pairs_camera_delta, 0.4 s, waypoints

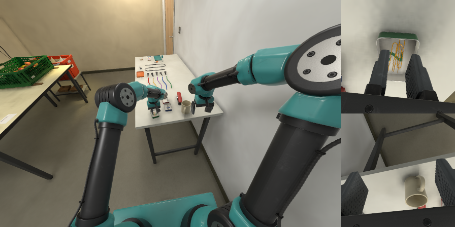R 185 -21 691, 0 71 70, -99 10 -10, 94. L -129 -17 920, 0 72 70, -96 19 -19, 26. Camera 685, 0 -71 -70

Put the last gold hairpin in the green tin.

R: position x=+0 y=+0 z=+0 | L: position x=+12 y=-25 z=-81 rotation rx=+0.1 ry=+0.0 rz=+0.0 grip=+58
